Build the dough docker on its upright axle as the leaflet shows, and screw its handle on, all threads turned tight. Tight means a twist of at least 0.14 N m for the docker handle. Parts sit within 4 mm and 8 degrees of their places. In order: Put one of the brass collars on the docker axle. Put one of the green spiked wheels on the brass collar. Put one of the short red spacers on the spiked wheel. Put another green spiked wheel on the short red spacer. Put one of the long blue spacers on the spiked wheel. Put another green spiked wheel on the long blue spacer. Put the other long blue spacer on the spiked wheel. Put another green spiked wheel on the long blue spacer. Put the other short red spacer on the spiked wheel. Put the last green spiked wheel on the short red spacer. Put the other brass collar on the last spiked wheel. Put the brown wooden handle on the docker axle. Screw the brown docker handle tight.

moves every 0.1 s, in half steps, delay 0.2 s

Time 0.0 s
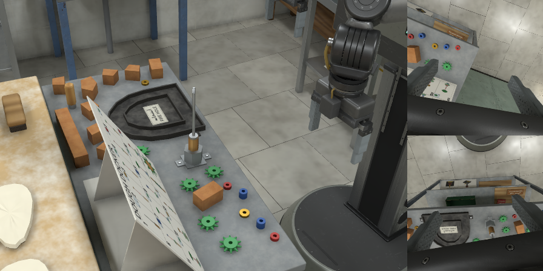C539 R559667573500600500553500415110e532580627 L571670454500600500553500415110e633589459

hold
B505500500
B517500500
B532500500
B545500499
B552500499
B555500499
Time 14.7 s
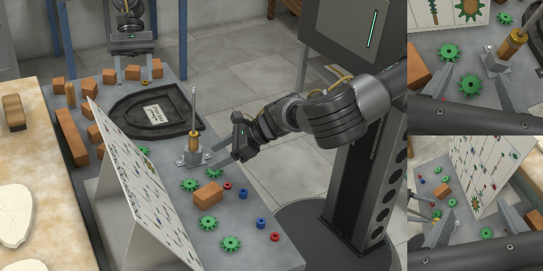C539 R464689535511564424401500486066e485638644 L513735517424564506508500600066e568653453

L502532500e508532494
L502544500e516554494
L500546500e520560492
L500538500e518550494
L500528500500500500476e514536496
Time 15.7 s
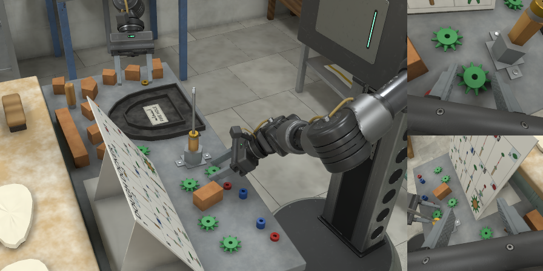C539 R464689535511564424401500486066e485638644 L513746517424565506508500600053e573666452

hold
L500484500
L500464500
L500436500
L500416502500502500500
L498400502500504500500e494440488
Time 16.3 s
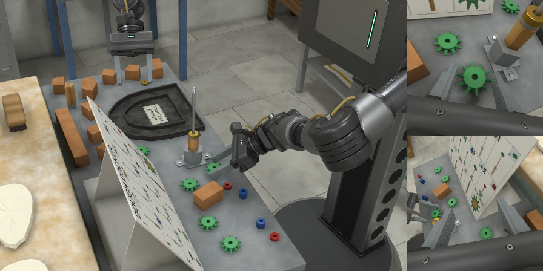C539 R463689535511564424401500486066e485638644 L513740517424565507509500600052e573663450

L498394502500504500500e484422498
L496390502500504500500e480406508
L496390504500506500500e484394512
L498390504500506500500
L498388504498506500500
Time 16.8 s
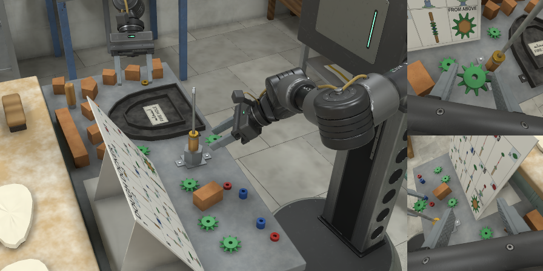C539 R463689535511564424401500486066e485638644 L513714517424564510513499599052e570644449

L494388506498506500500
L488392512500506498500
L474400523500506498500
L459414537500504500500e495428534
L445446549e477458552
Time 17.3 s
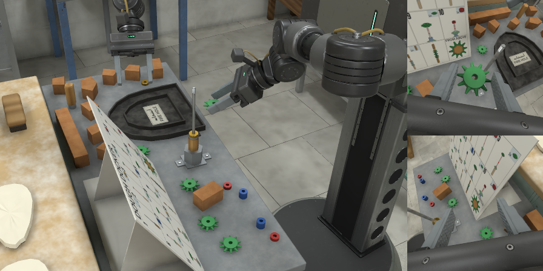C539 R464689535511564424401500486066e485638644 L510687520425565514518500598052e571619452

L441480553500502500500e469490551
L455510539
L478524520
L494520504
hold
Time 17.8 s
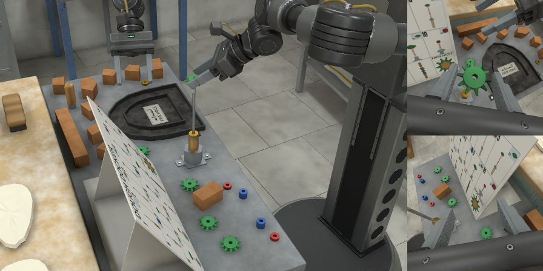C539 R463689535511564424401500486066e485638644 L499683530425565515519500598052e565616462

L502500500
hold
hold
hold
hold
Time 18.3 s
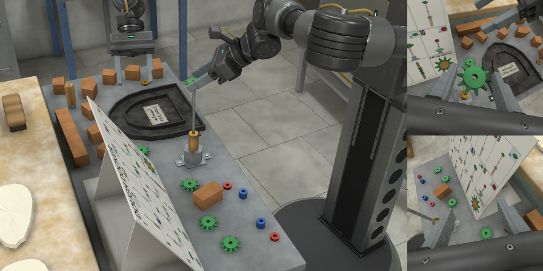C539 R464689535511564424401500486066e485638644 L499684530425565515519500598052e565617462

L502502500
L500506500
L500510500
L500510500
L500510500
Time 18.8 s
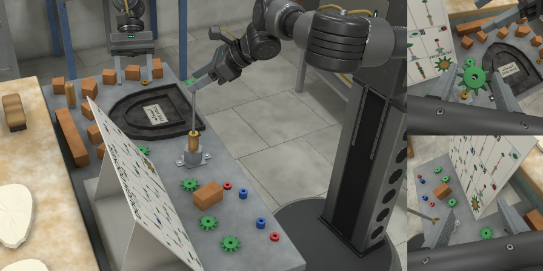C539 R464689535511564424401500486066e485638644 L499685530425565515519500598052e565618462

L502508500
L502506500
hold
hold
hold
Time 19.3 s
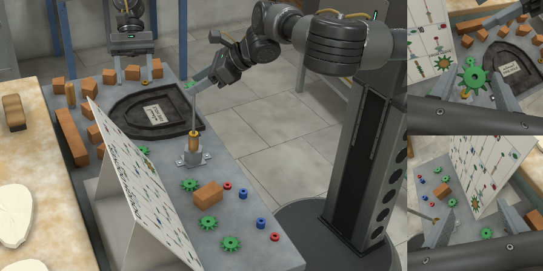C539 R464689535511564424401500486066e485638644 L499687530425565515520500598052e564620462

L500518500
L500540500
L500568500
L500586500
L500596500e494580494
L502596500e496582492
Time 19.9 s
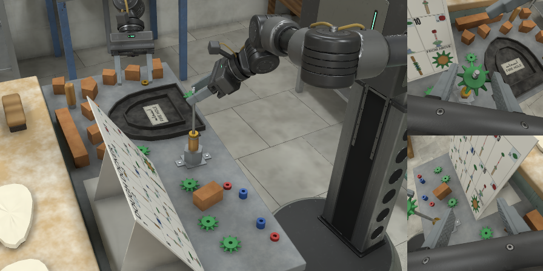C539 R463689535511564424401500486066e485638644 L499699530425565515519500598052e563630462

L502590500e500576492
L502582500e504568496
L500558498
L502538498500500500514
L502518500
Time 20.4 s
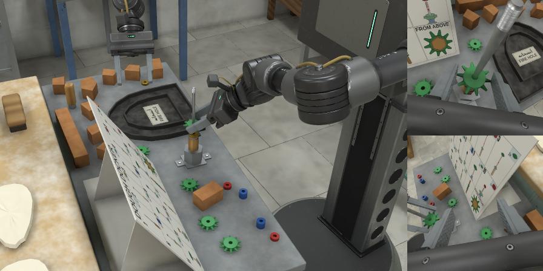C539 R463689535511564424401500486066e485638644 L499719530425565515519500598052e563647461

hold
hold
L500500500
hold
hold
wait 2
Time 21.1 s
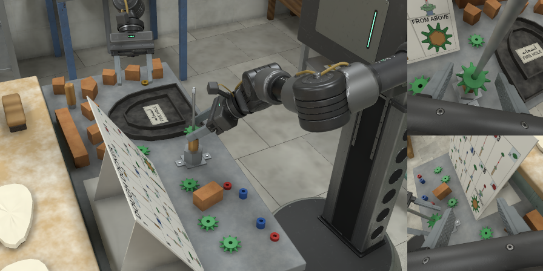C539 R464689535511564424401500486066e485638644 L499722530425565515519500598066e563649461

hold
L520492496
L540486489500500500468
L563486469500506502500
L575494447500512500500
L573506425500518500500
L566518411500524500500
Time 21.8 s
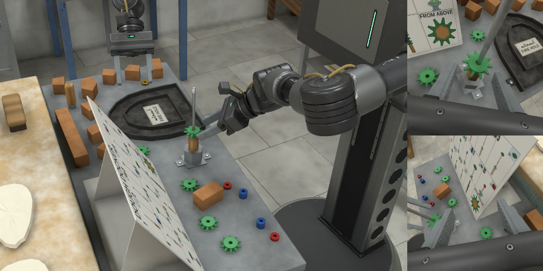C539 R463689535511564424401500486066e485638644 L508720526425564516522500598048e566648456

L560524403502526500500e630524387
L558524403502528500500
L558522403500528500500
L560524403500528500500
L560526403500528500500
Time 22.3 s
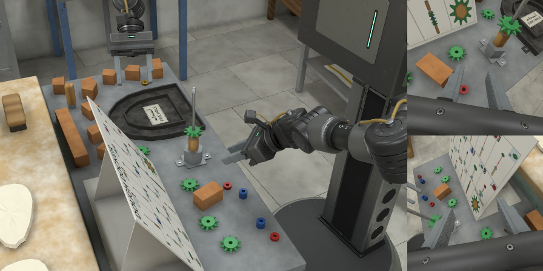C539 R464689535511564424401500486066e485638644 L523724504430565531541500591034e592651429

L560526401502528500500e607492460
L560526401502526500500
L558522403500526500500e592500478
L558524405500526500500e582500484
L556524409500526500500
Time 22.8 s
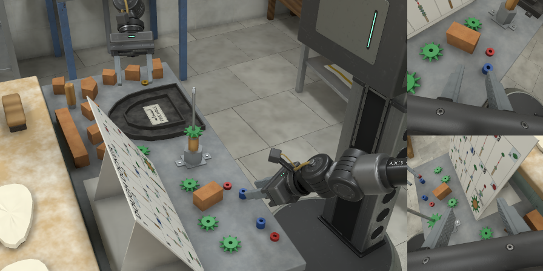C539 R464689535511564424401500486066e485638644 L539731477440564548563500578034e625651415

L543518431500520500500
L531512453500514500500
L516506476
hold
hold
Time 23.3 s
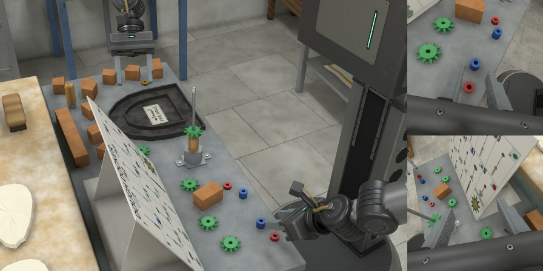C539 R464689535511564424401500486066e485638644 L549735461448564557574500568034e635650414

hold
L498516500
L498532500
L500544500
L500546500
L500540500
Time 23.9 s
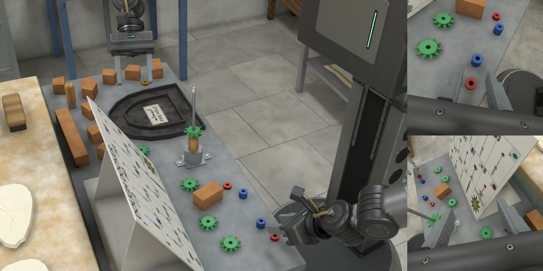C539 R464689535511564424401500486066e485638644 L549738461448564557574500567034e634652414

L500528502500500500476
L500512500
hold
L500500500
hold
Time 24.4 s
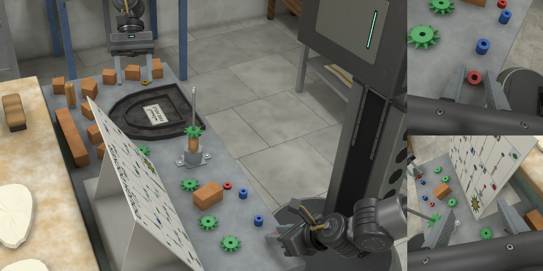C539 R464689535511564424401500486066e485638644 L549746461448564557574500567023e632657415

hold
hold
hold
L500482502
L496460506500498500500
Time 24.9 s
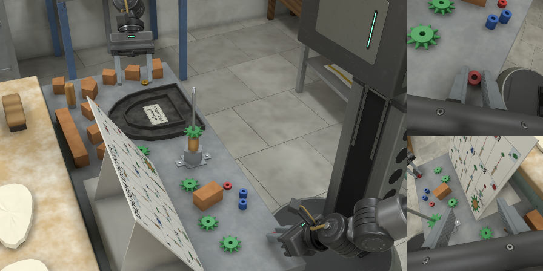C539 R464689535511564424401500486066e485638644 L549746461448564557574500567021e632657415

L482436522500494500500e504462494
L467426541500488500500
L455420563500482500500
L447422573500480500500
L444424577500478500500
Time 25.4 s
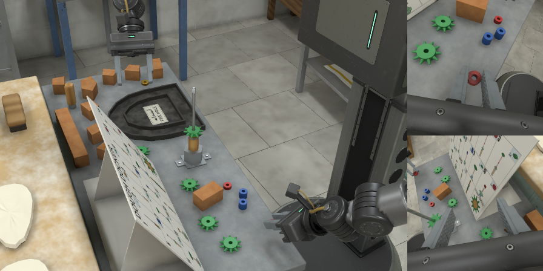C539 R464689535511564424401500486066e485638644 L545734467445564554570500572021e631650414

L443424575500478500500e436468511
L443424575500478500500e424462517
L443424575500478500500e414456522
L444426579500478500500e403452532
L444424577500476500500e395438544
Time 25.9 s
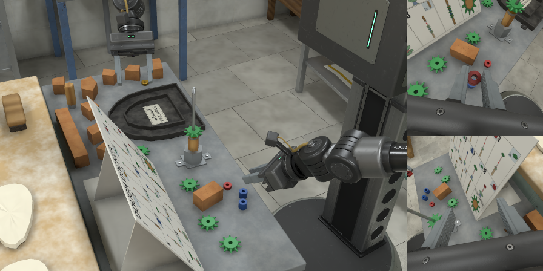C539 R464689535511564424401500486066e485638644 L531715486436564542555500583021e615642418

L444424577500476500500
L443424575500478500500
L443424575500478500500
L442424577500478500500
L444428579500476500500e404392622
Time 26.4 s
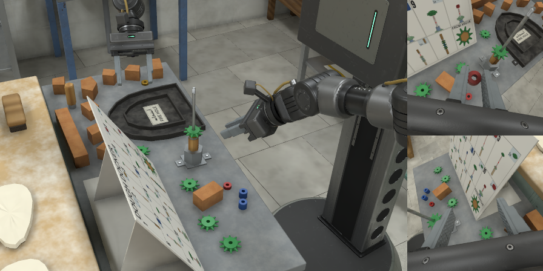C539 R463689535511564424401500486066e485638644 L517696505429564529538499592021e589625433

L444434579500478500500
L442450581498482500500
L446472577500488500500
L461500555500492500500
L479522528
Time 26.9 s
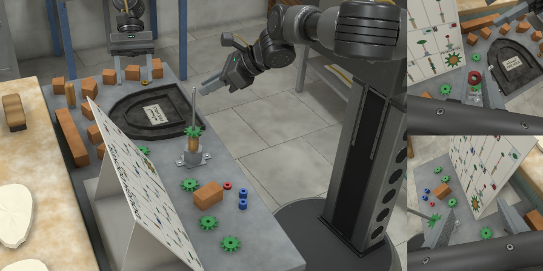C539 R464689535511564424401500486066e485638644 L503681525425564517522500598021e570605462

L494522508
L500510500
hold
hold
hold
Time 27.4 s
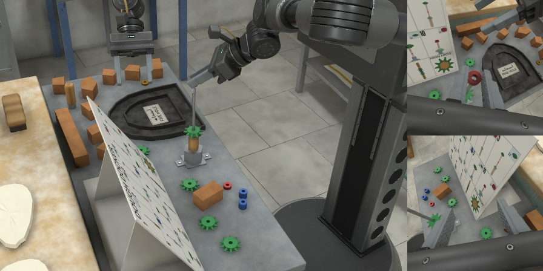C539 R464689535511564424401500486066e485638644 L499684530425564515519500598021e566608467

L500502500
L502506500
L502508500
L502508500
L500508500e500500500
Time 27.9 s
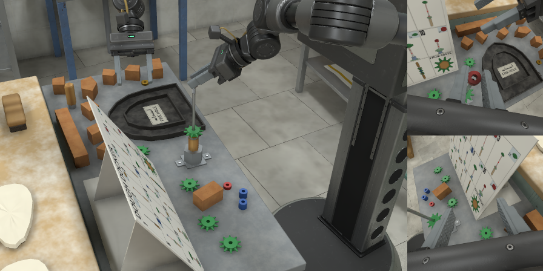C539 R463689535511564424401500486066e485638644 L499684530425564515519500598021e566608467

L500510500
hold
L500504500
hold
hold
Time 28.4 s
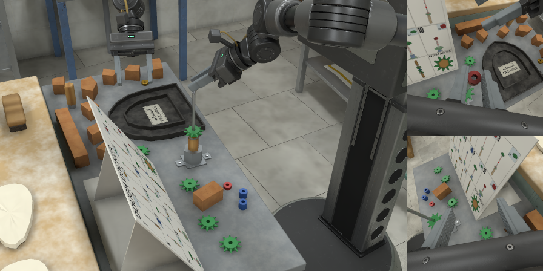C539 R463689535511564424401500486066e485638644 L499686530425564515519500598021e565609467

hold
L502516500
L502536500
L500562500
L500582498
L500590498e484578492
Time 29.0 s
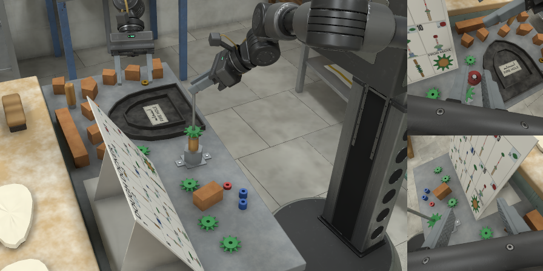C539 R464689535511564424401500486066e485638644 L499691530425564515519500598021e564615467

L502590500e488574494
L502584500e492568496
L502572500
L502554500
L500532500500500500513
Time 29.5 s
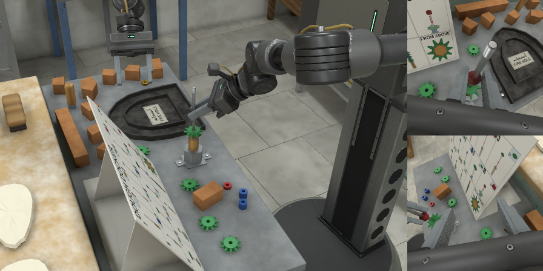C539 R464689535511564424401500486066e485638644 L499712530425564515519500598021e560633466

L500516500
hold
hold
hold
hold
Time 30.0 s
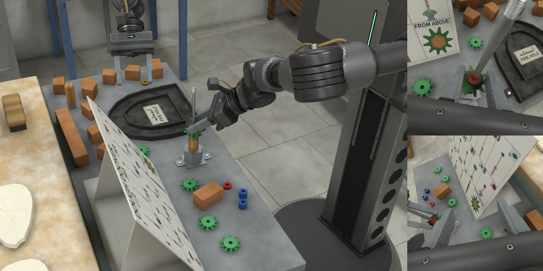C539 R464689535511564424401500486066e485638644 L499719530425565515519500598034e560637465

hold
L520492496
L540486489500502500532
L555486467500510496500
L555492441498520490500
L542502423496528484500
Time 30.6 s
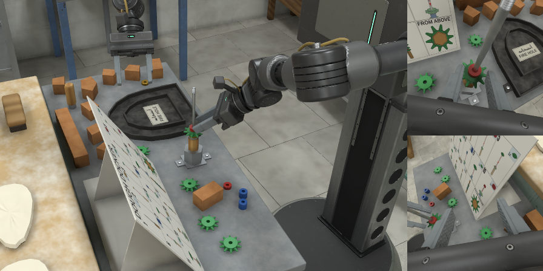C539 R463689535511564424401500486066e485638644 L505717528426565517522500598037e563635461

L522510416494536482500e568476417
L505514424492538482500
L495514436492538482500
L485516452490538482500
L475516463490538484500e498498502
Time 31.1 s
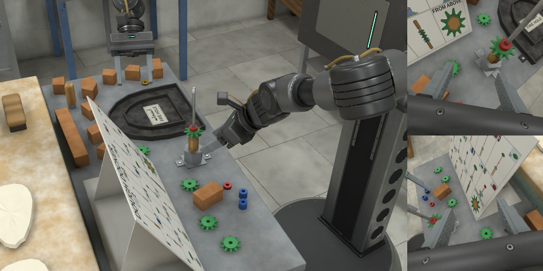C539 R464689535511564424401500486066e485638644 L510719510443576531548500588066e577629443

L464518479488538484500e480508520
L458524493488536486500
L454544501486534486500
L458560503488530488500
L472562503492520492500
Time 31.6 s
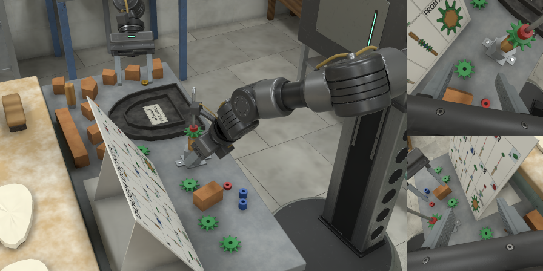C539 R464689535511564424401500486066e485638644 L501725505465586538573500568066e571631450

L486554502496510498500
L498532498e494528504
L502512498e500514496
Le502502496
hold
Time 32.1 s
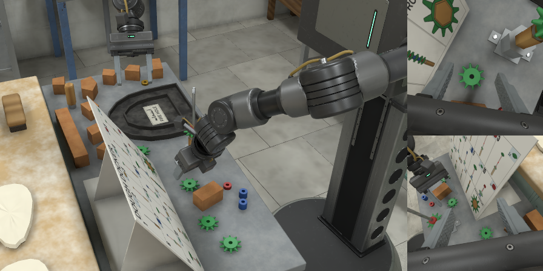C539 R463689535511564424401500486066e485638644 L498736505472588538580500560066e565639456

hold
hold
hold
L500516500
L500532500
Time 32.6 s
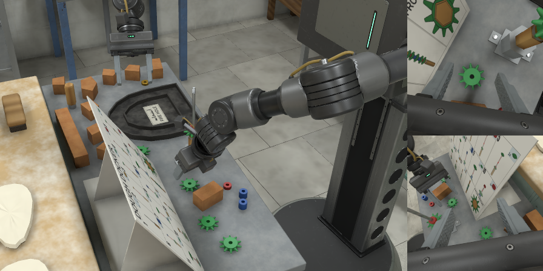C539 R463689535511564424401500486066e485638644 L498736505471588538580500560066e565639456

L500546502
L500546500e498544504
L502538500e502542500
L500526498500500500476e502534500
L500514500
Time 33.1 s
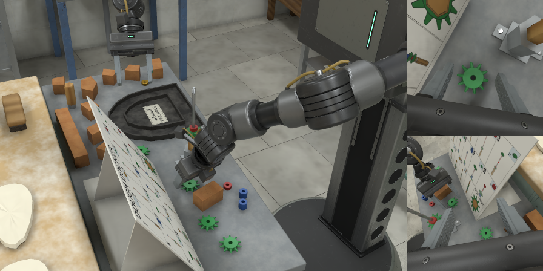C539 R463689535511564424401500486066e485638644 L498744505472588538580500560066e565645457

hold
L500500500
hold
hold
hold
hold
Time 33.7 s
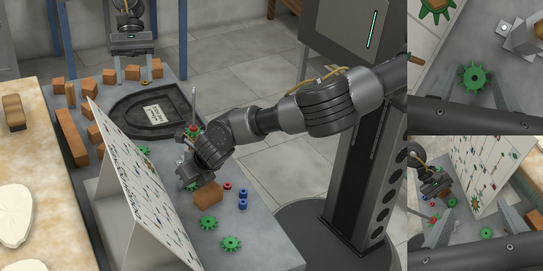C539 R464689535511564424401500486066e485638644 L498747505472588538580500560052e565650457

L500480500
L502458502500496500500
L504426508500488500500
L510406516500480500500
L510388524500470500500
L513384528500464500500
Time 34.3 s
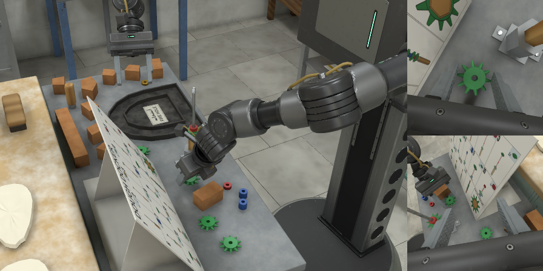C539 R463689535511564424401500486066e485638644 L498737506470588536576500565052e567641454

L513382530500460498500
L513382530500460498500
L513384530500462498500e504410524
L515382532500462500500e503402536
L517386534498460500500e503402546
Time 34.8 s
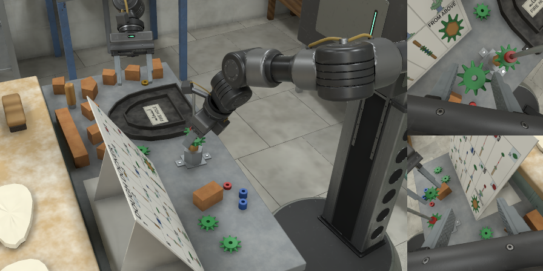C539 R464689535511564424401500486066e485638644 L501711512461588526555500583052e569625453

L521390538498460500500
L527410553500466498500
L529440559500476498500
L523484546500486498500
L513516528
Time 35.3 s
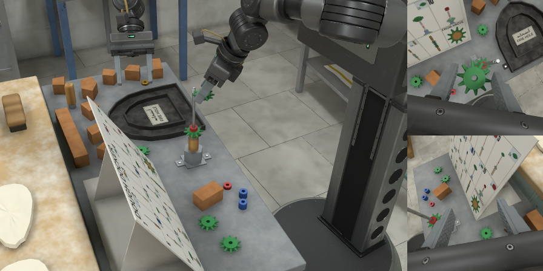C539 R464689535511564424401500486066e485638644 L507683523454588511523500597052e569600467

L506522510
hold
hold
hold
hold
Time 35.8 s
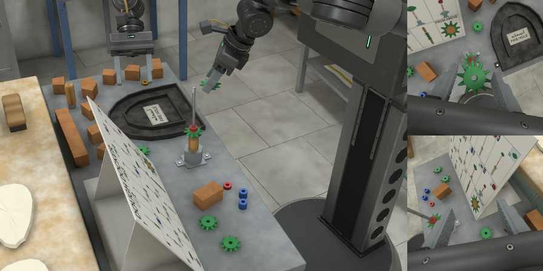C539 R463689535511564424401500486066e485638644 L509684528454588509519500598052e567601471

L498500500
L494502500
L490502502
L490502502
L490500502
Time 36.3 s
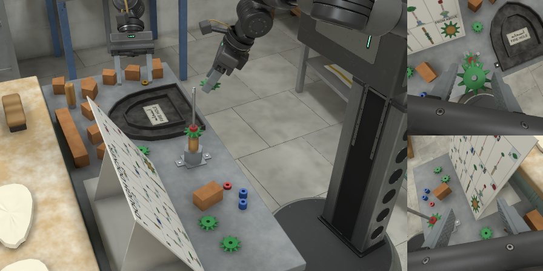C539 R463689535511564424401500486066e485638644 L509684528454589509520500598052e567601471

L490500502
L488500502
L490502502
L490502502
L490502502
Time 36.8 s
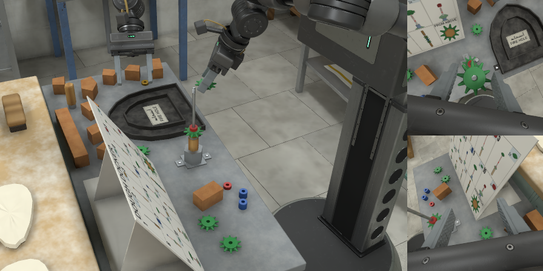C539 R464689535511564424401500486066e485638644 L506684529454589509520500598052e566602472

L490500502
L490500502
L490500504
L488502504
L490502502
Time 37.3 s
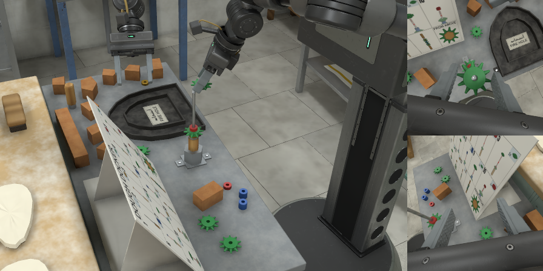C539 R463689535511564424401500486066e485638644 L503685529454589509519500598052e565603474

L490500502500500502500
L490500502
L488500502
L490504502
L494506502
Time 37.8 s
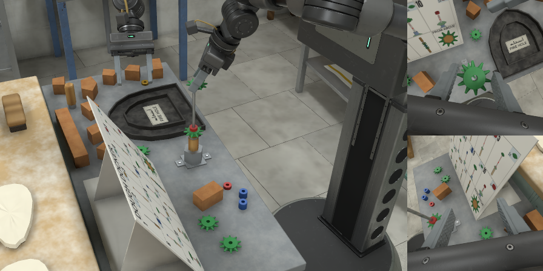C539 R464689535511564424401500486066e485638644 L500685530454588509520500598052e564604475

L498510500
L500510500
L502510500
hold
hold
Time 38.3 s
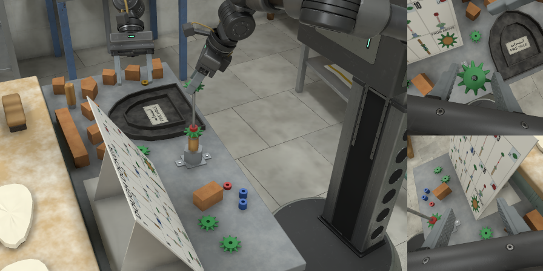C539 R463689535511564424401500486066e485638644 L499687530454588509520500598052e563605475

hold
L500514500
L500532498
L500556498
L502574500
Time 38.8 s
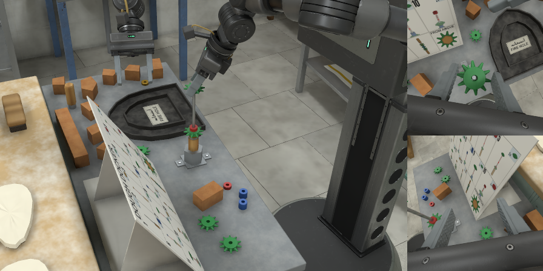C539 R464689535511564424401500486066e485638644 L499690530454588509520500598053e562608475

L500584502e482550504
L500586500e482554506
L502576500
L502566500
L500546500
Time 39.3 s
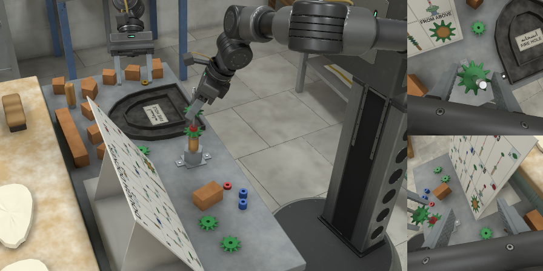C539 R463689535511564424401500486066e485638644 L499710530454588509520500598052e558621476

L500532498500500500514
L502514500
L502504500
hold
hold
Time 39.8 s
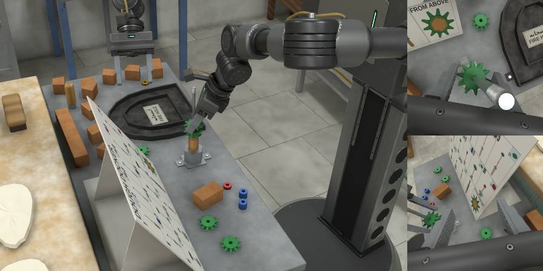C539 R463689535511564424401500486066e485638644 L499717530454588509520500598061e557626476

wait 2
L512482496
L528466493500500500468
L546460477502508504500
L557472459502518508500
L557502439504528512500
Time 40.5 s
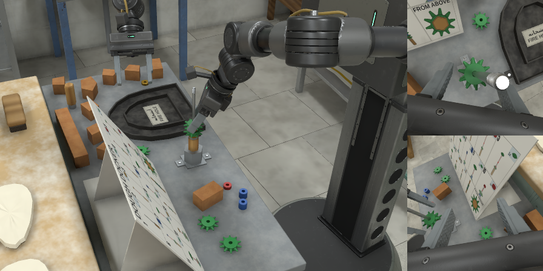C539 R463689535511564424401500486066e485638644 L503713529454588510520500598064e559622472

L547530431506534516500
L543548427508538516500e583564372
L541550427508538516500
L543546429510538516500
L543546431512538516500
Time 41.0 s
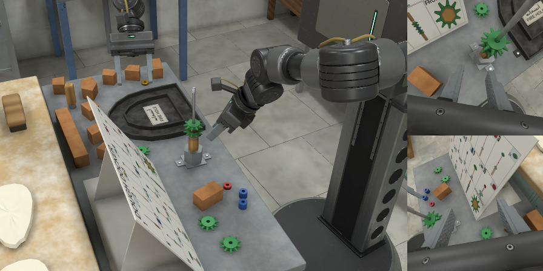C539 R463689535511564424401500486066e485638644 L515717514448582526545500589034e577632443

L545546429512538516500
L545548429512538516500
L545548431514538514500
L541544435514536512500e567534469
L533534449510528510500
